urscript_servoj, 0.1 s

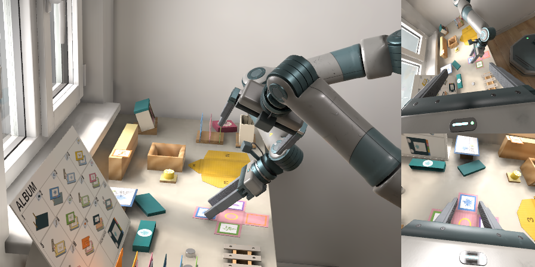R joints 67 32 -100 113 21 -96 114, 642 -200 20, 64 -31 -70, -44 -90 0, 64. L joints 71 29 -44 87 -78 89 -70, 656 57 338, -7 -73 -68, -84 41 -36, 128. Torso joints 667. Base. Camera 1132 1141 784, -29 -89 -36, -95 29 6
servoj([1.1762, 0.5670, -1.7525, 1.9722, 0.3686, -1.6705, 1.9873]) # right
rq_move(127) # right
servoj([1.2409, 0.5048, -0.7715, 1.5240, -1.3532, 1.5535, -1.2155]) # left
rq_move(0) # left
set_torso([0.667])
set_base([0.000, 0.000, 0.0000])

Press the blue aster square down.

servoj([1.1892, 0.6167, -1.7649, 2.0034, 0.3675, -1.6501, 1.9857]) # right
set_base([0.000, 0.000, 0.0001])
